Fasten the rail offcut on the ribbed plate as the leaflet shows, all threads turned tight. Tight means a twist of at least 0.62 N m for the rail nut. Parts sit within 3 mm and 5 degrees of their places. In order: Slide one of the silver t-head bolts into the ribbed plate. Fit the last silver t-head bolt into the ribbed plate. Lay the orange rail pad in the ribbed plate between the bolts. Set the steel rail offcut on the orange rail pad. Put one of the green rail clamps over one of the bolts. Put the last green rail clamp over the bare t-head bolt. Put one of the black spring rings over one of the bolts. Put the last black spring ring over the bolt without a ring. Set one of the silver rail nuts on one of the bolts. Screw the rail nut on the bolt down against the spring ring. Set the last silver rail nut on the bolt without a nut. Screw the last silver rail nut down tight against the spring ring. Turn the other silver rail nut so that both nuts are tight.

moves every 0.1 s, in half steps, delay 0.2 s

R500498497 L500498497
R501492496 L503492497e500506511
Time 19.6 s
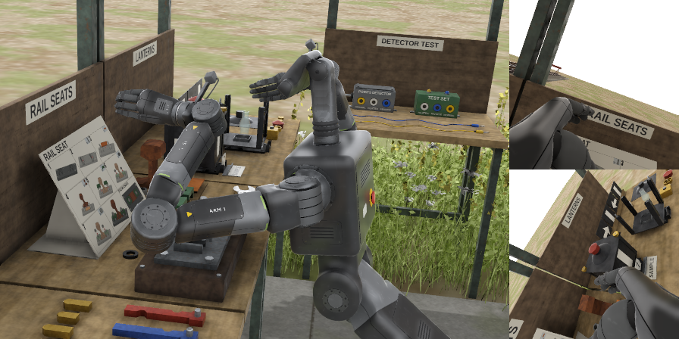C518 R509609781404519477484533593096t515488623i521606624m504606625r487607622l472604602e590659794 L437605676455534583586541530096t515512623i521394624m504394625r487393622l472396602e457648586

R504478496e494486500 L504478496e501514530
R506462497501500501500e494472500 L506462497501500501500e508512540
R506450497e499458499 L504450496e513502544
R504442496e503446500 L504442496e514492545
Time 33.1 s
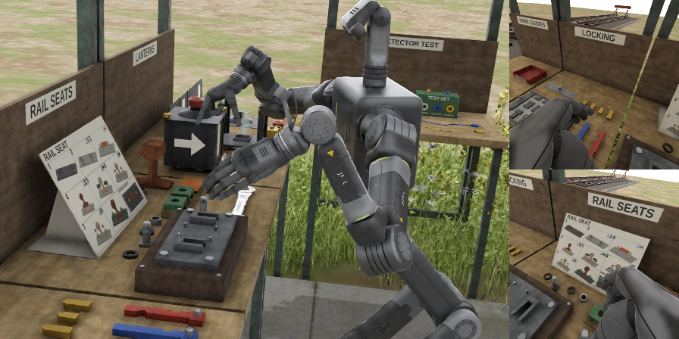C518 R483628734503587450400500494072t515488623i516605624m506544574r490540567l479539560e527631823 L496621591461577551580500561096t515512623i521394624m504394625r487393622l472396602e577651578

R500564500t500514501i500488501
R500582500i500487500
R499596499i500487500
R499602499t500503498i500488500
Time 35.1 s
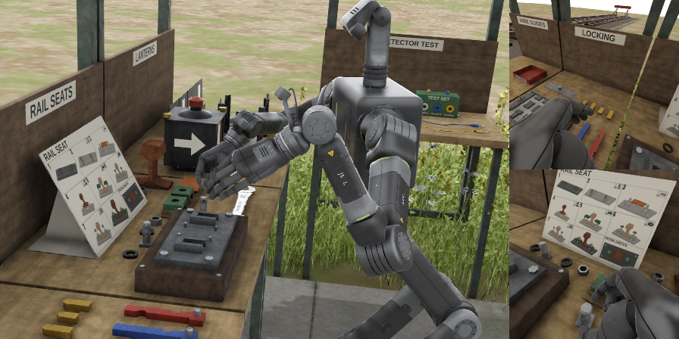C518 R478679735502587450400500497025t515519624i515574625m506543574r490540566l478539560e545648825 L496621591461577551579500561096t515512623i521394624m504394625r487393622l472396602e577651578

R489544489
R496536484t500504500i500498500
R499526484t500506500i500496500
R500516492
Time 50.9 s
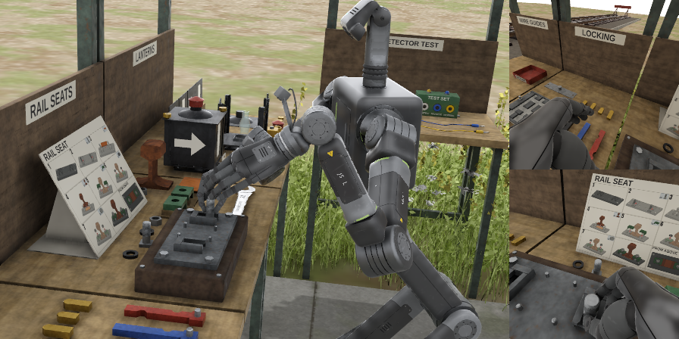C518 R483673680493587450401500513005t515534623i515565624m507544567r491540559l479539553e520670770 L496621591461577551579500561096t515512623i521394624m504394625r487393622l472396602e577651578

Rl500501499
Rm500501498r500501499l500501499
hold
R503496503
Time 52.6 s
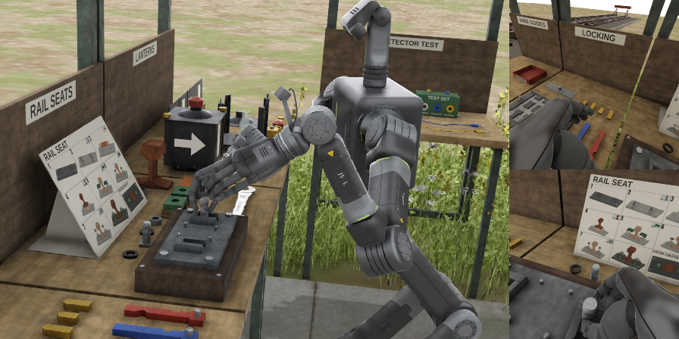C518 R478673681493587450401500513015t514527624i515569625m507545563r490541556l478542551e518668771 L496621591461577551580500561096t515512623i521394624m504394625r487393622l472396602e577651578

Rm500500506l500499506
Rt500501500m500501504r500500502
R501498501t500499500i500502500m500500502r500500502
R503496503i500503500m499501502
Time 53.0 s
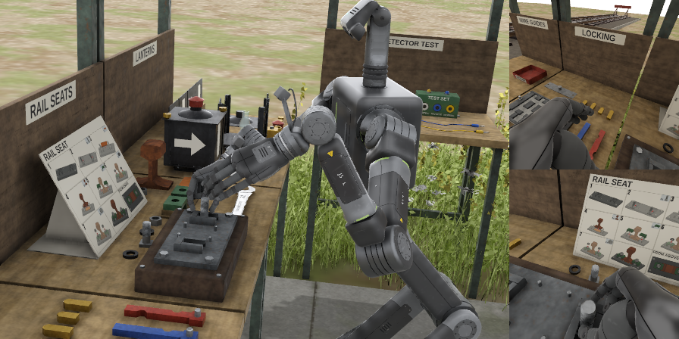C518 R477673681493587451401500513022t515520624i515571626m507543572r490540562l478539557e518668771 L496621591461577551580500561096t515512623i521394624m504394625r487393622l472396602e577651578

R504492504r500500502
R506484509r500500502
R504474513
R496462516497498500500r500500502
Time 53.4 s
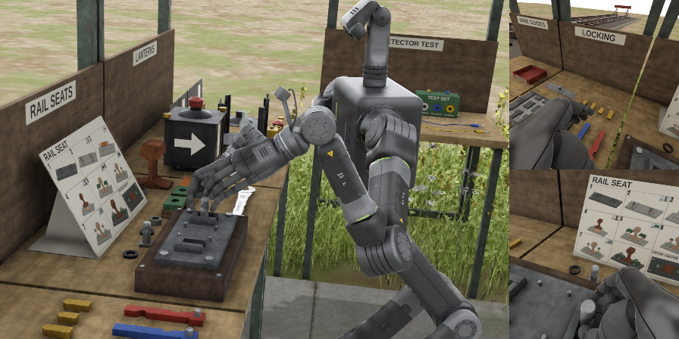C518 R477671681493587451401500513025t515519624i515574626m506544574r491540564l479539559e518667771 L496621591461577551580500561096t515512623i521394624m504394625r487393622l472396602e577651578

R482454515494498500500
R458458514492496500500
R436472510490494501500e483478517
R418500505487492501500
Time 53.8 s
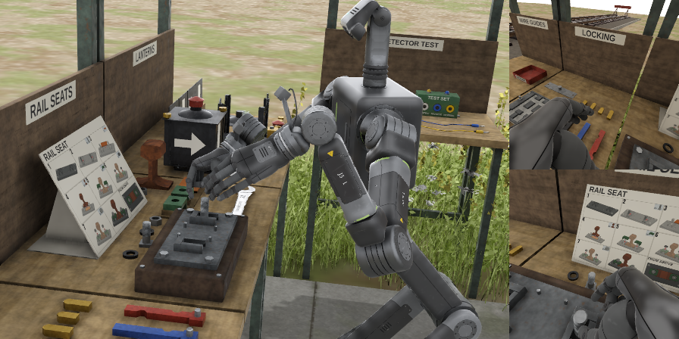C518 R473663684494585447401500511025t515519624i515574626m506544574r491540566l479539559e515664773 L496621591461577551579500561096t515512623i521394624m504394625r487393622l472396602e577651578

R409522503484492501500
R419540501484494501500
R434546501487496501500
R456540501493496501500
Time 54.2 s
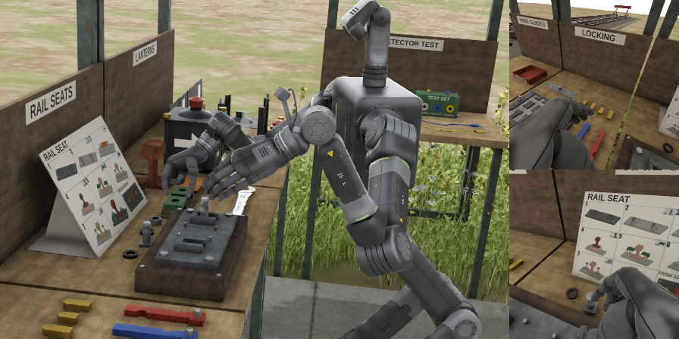C518 R457665684497580440400500506025t515519624i515574626m506544574r491540566l479539559e514662776 L496621591461577551579500561096t515512623i521394624m504394625r487393622l472396602e577651578

R475526500494498503500
R490514501496498501500
hold
hold
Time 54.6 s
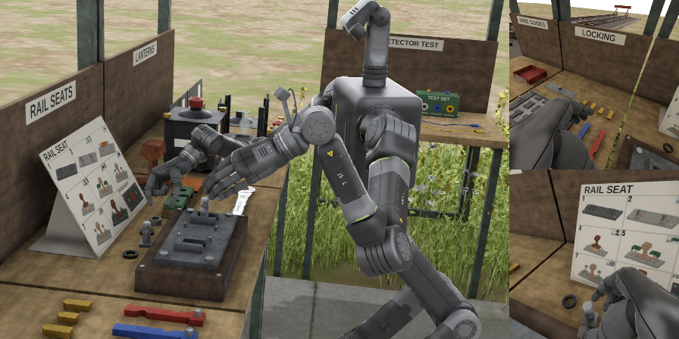C518 R449672683498577436400500503025t515519624i515574626m506544574r491540566l479539559e516664776 L496621591461577551579500561096t515512623i521394624m504394625r487393622l472396602e577651578

hold
R493508501
R486522503500502500500
R477538503
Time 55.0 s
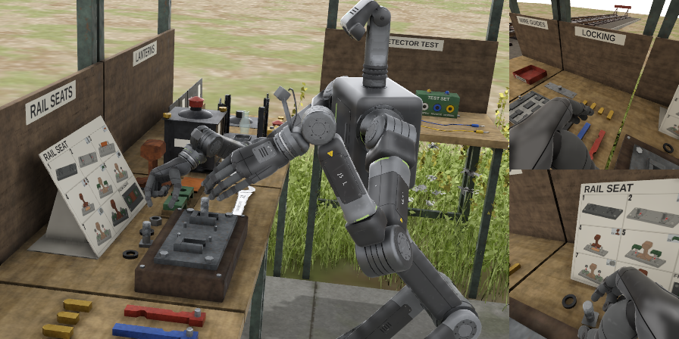C518 R448673684498577436400500503025t515519624i515574626m506544574r491540566l479539559e516664776 L496621591461577551579500561096t515512623i521394624m504394625r487393622l472396602e577651578

R470548504
R470552498e500504489
R479550490e500504483
R487542482e501506476
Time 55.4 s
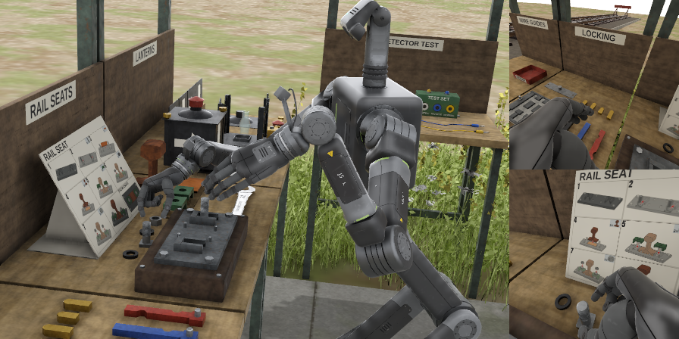C518 R442683683498577436400500503025t515519624i515574626m506544574r491540566l479539559e516665774 L496621591461577551579500561096t515512623i521394624m504394625r487393622l472396602e577651578

R496532479t500503500i500496499e503508475
R499520484t500505500i500493499e501508482
R501512490i500494500e501504487
Rt500504500
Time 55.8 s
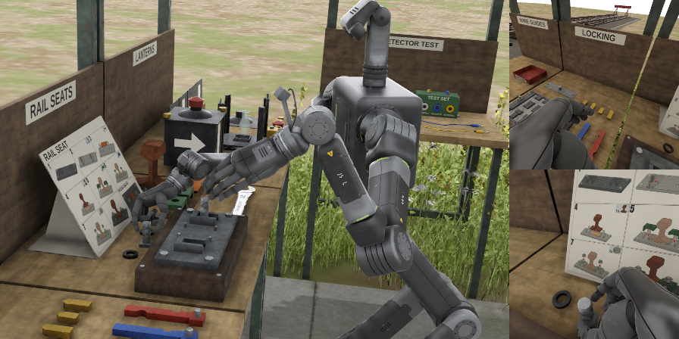C518 R441690679498577436400500503023t515520624i515572625m506544574r491540566l479539559e517666771 L496622591461577551579500561096t515512623i521394624m504394625r487393622l472396602e577651578

R501500501t500504500i500496500
Rt500504500i500494500
Rt500504500
Rt500504500i500495500
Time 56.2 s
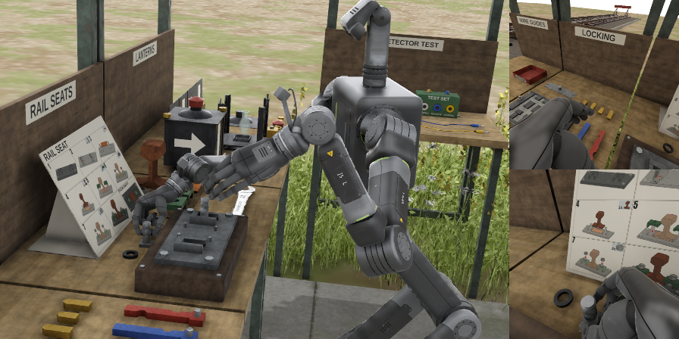C518 R441691679498577436400500504014t516526624i516566626m506544574r491540566l479539559e517667769 L496621591461577551580500561096t515512623i521394624m504394625r487393622l472396602e577651578

Rt500504500i500499500
Rt499504500
Rt500510497i501488496m500500499r499500499
Rt502520493i504476491m500500497r500500497l500500498
R501496501t503529488i506468485l501500497
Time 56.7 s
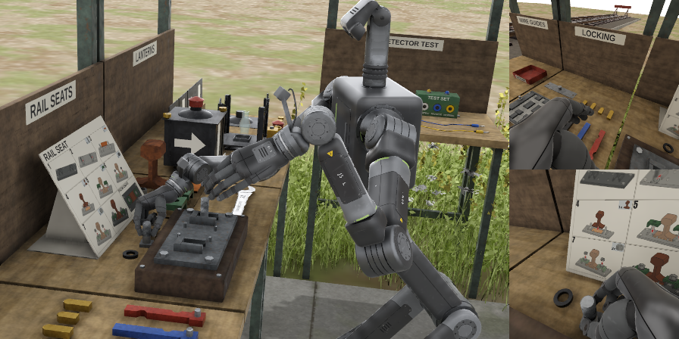C518 R441691679498577436400500504009t515530625i516564626m506544574r491540566l479539559e517667769 L496621591461577551580500561096t515512623i521394624m504394625r487393622l472396602e577651578

R501490501m500500497r500500497
R501482501t503529488m500500497r500500497l501501497
R500474503m500500497r500500497
R500460503t505529487i506470486m500500497r500500497l500500498
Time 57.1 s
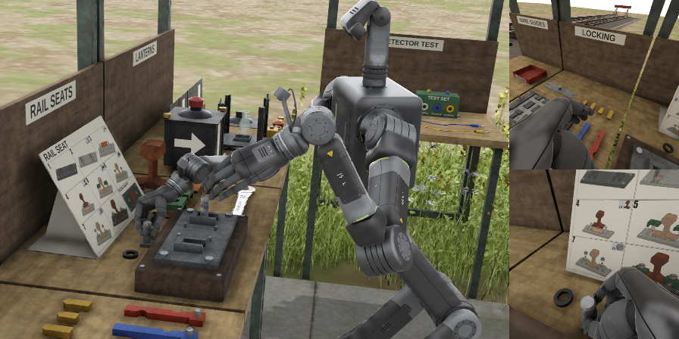C518 R441691678498577436400500504007t515531624i515561625m506544571r490540563l479539556e517667769 L496622591461577551580500561096t515512623i521394624m504394625r487393622l472396602e577651578

R501442501500502500500m500500497r500500497l500500498
R504424499
R510414493500502500500t504529488m500500497r500501497l500501498
R521410485e475474489
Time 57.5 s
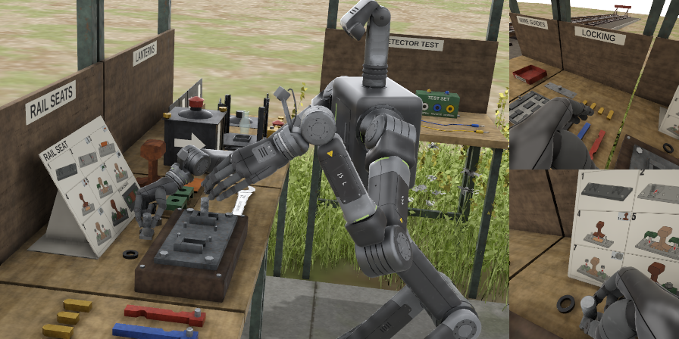C518 R441682678497577436400500505007t515531624i515561625m506544567r491540559l479540553e514664769 L496621591461577551580500561096t515512623i521394624m504394625r487393622l472396602e577651578

R533416473500502500500m500500497e479478482
R548430461500504500500m500500497r499501499l500501499e486488469
R561446448e492496458
R571468438500502500500e499504450
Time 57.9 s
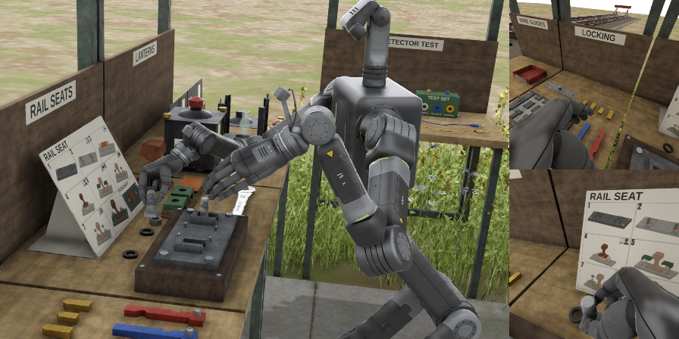C518 R446664674496577436400500506007t515531624i515561625m506544564r491541557l479541552e510660765 L496621591461577551580500561096t515512623i521394624m504394625r487393622l472396602e577651578

R577480432500504500500m500501500r500502499e506508443
R581490431e513510439
R581496431500502500500e517512438
R581502431500502500500e516508439
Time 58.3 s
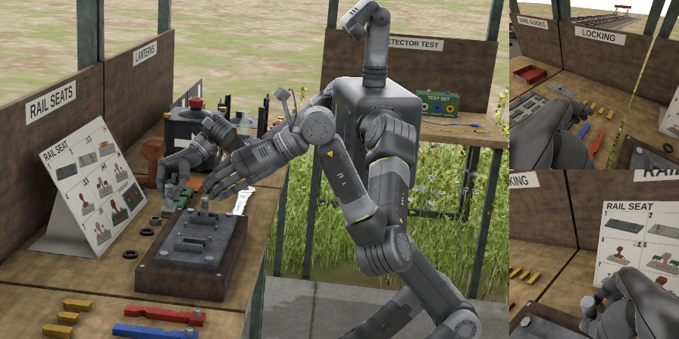C518 R459659662495577436400500509007t515531624i515561625m506545563r490542556l478541551e510661756 L496622591461577551579500561096t515512623i521394624m504394625r487393622l472396602e577651578

R579508432500504500500e500492449
R577518435e486474463
R567530442500502500500e479466470
R555536454500502500500e482466473
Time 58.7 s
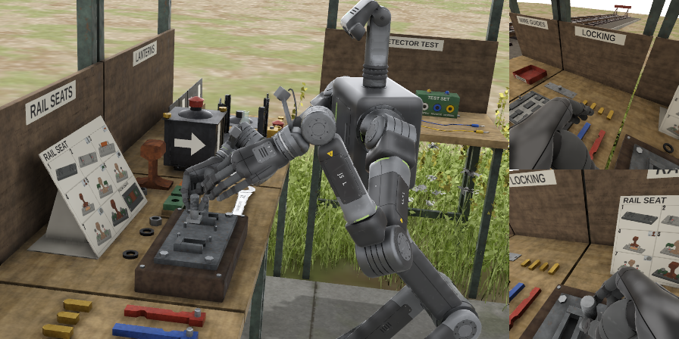C518 R478660645493577436401500511007t515531624i515561625m506545563r490543556l478541551e512660743 L496622591461577551579500561096t515512623i521394624m504394625r487393622l472396602e577651578

R543538466e487472479
R526530480499502499500e492482486
R514524492e496490493
Re497496497
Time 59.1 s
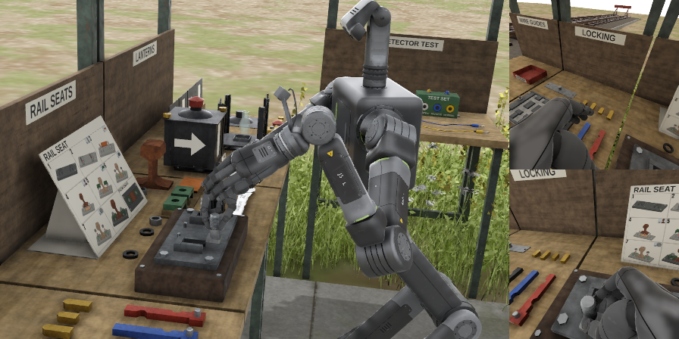C518 R489668636492577437401500513007t515531624i515561625m506545563r490543556l478541551e509654738 L496621591461577551580500561096t515512623i521394624m504394625r487393622l472396602e577650578

R501500501
hold
hold
R500500503500500503500e496492499
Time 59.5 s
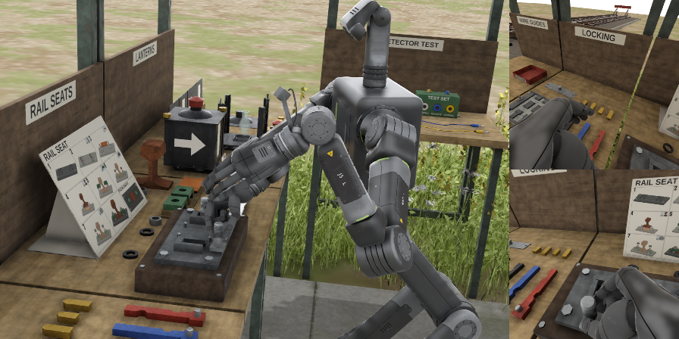C518 R489671635492577436401500514007t515531624i515561625m506545563r490543556l478541551e509654738 L496621591461577551580500561096t515512623i521394624m504394625r487393622l472396602e577651578

R496504504e492486503
R490506504500500503500e489484506
R486506506e486482506
R480504506e482476507
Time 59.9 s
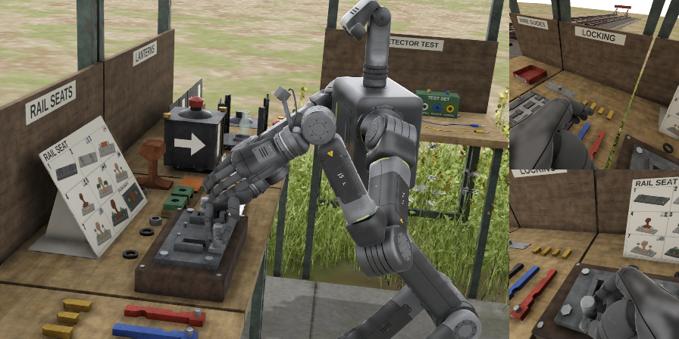C518 R489672635490577436401499514007t515531624i515561625m506545563r490543556l478541551e508653739 L496621591461577551579500561096t515512623i521394624m504394625r487393622l472396602e577650578

R473498507e479468507
R476498507e483470506
R482498504e487476504
R490498504e493486501
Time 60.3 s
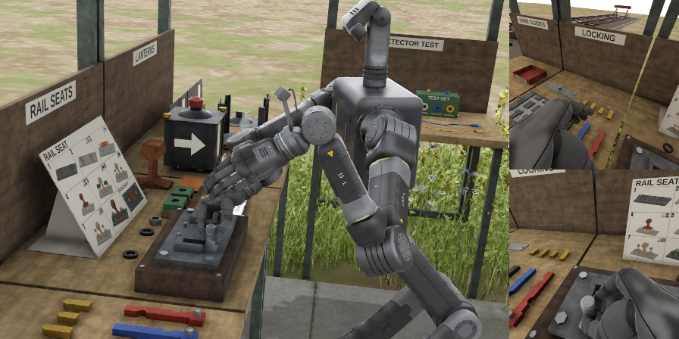C518 R484673636490577436401498513007t516531624i515561625m506545563r490543556l478541551e503646741 L496621591461577551579500561096t515512623i521394624m504394625r487393622l472396602e577650578

hold
hold
hold
R494498503t501516495i502485495
R484498504500498503500t499500500i500499500
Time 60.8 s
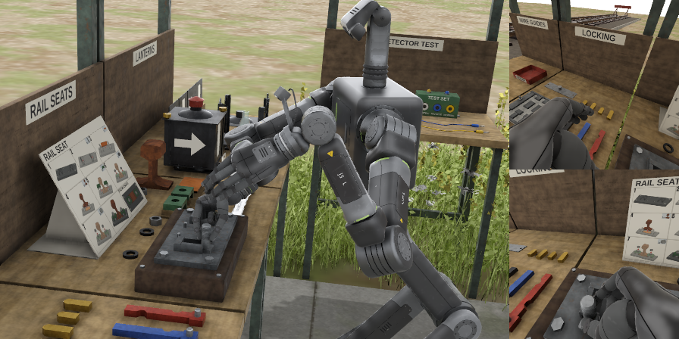C518 R482673636490577437401498513007t516531624i515561625m506545563r490543556l478541551e502645741 L496621591461577551579500561096t515512623i521394624m504394625r487393622l472396602e577651578

R475498506t500499500i500501500
R467500507500496500500t500499500i500502500
R463500508t501499500i500502500
R463498508500498500500i500503500
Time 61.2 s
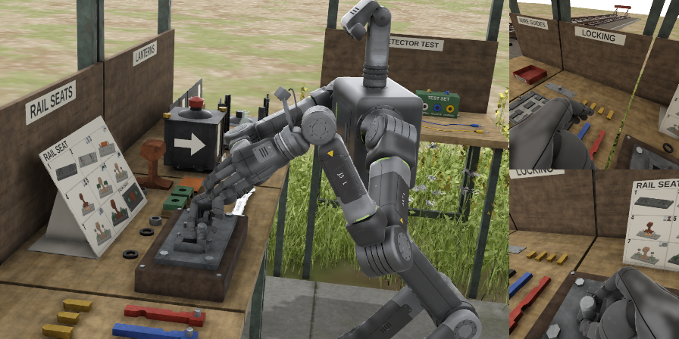C518 R478673636491577436401498511011t516528624i515562625m506545563r490543556l478541551e501644743 L496621591461577551580500561096t515512623i521394624m504394625r487393622l472396602e577651578

R472498506t500493500i500508500m500498503r500499504l500500502e493488504
R480498506500498500500t499493500m500499504l500499503
R490498504t498494499m500499507r500498507
R497498503m500500506r500500504l501498505
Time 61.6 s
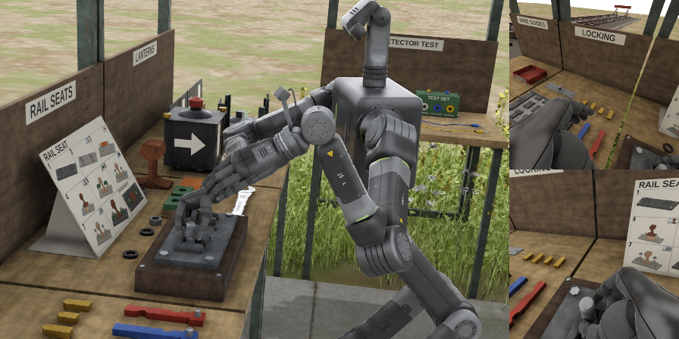C518 R471673637492577436401498510020t516522625i515569625m506544565r490542559l478541553e500642745 L496622591461577551579500561096t515512623i521394624m504394625r487393622l472396602e577651578

Rt499500500m500500506r500501503l500499503
Rt500502500m500499504r500500502l500500503
Rt500500501i499503500m500500502l500500502
R503496503m500500502l501499502
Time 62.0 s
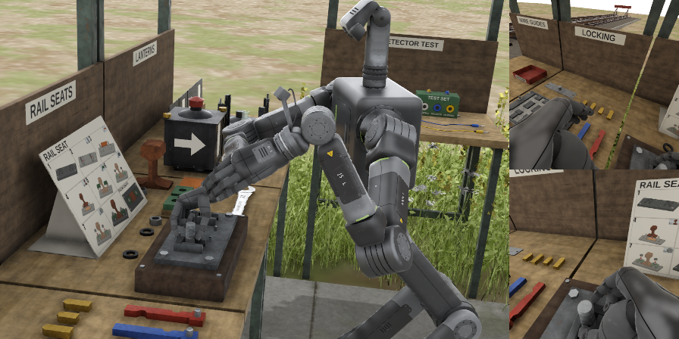C518 R470673637492577437401498510023t515519624i516571625m506544572r490542563l478539557e500642745 L496621591461577551579500561096t515512623i521394624m504394625r487393622l472396602e577651578

R506492506t500499500r500499501l501500501
R507486513i500501500r500499501l501500501
R508478520r500499501l500500501
R508468534503500500500r500500501
R506462548506500500500
